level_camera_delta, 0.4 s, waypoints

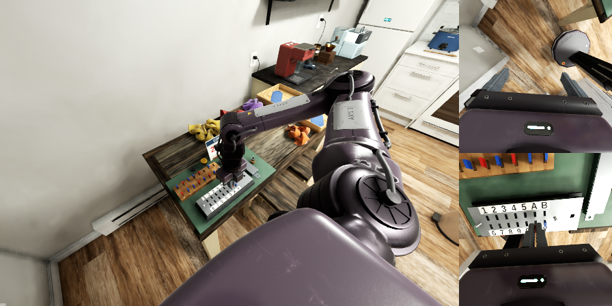R 9 575 348, 0 100 0, 76 0 66, 4. L -481 294 45, 0 100 0, 99 0 -11, 110. Base. Head -42 48. Camera 661, 0 74 67, 100 0 0

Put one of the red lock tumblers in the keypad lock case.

R500505500500500500496 L500500500 B500500500
